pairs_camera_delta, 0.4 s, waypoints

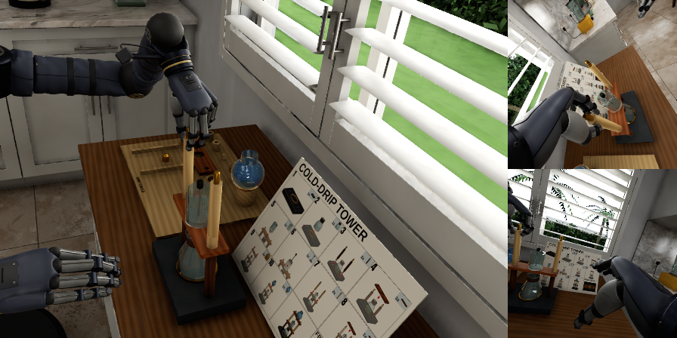R -251 160 666, 40 38 83, 88 -43 -22, 96, tips 15 -12 123, 21 106 124, 4 106 125, -13 107 122, -28 104 102. L -133 -58 950, -7 84 54, -66 -44 60, 16, tips 15 -29 124, 25 -60 125, 6 -60 125, -10 -42 56, -21 -39 55. Base. Camera 1562, 10 -83 -55

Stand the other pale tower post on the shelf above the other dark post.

R: position x=+0 y=+0 z=+0 | L: position x=+0 y=+0 z=+0 grip=+13 thumb thumb_x=+0 thumb_y=+8 thumb_z=+0 index index_x=+0 index_y=-9 index_z=+0 middle middle_x=+0 middle_y=-10 middle_z=+0 ring ring_x=+0 ring_y=+0 ring_z=+2 little little_x=+0 little_y=-1 little_z=-1 | base forward=+0 left=+0 turn_left=+0.0
